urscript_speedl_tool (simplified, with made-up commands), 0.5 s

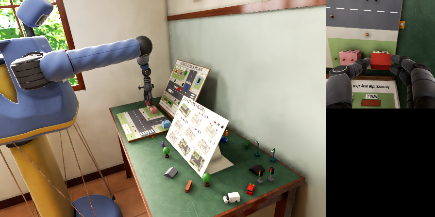R -178 621 1612, -3 100 1, -35 -2 94, 49, tips 0 -36 176, 15 36 178, -15 36 178. Base. Camera 702, -4 39 92, 100 10 0

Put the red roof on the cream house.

speedl(in_tool([0.000, 0.002, -0.004, 0.00, 0.00, 0.00]), a=5)
rq_move(155)
set_thumb([0.000, -0.027, 0.004])
set_index([0.000, 0.024, 0.002])
set_middle([0.000, 0.024, 0.004])
set_base([0.000, 0.000, 0.000])
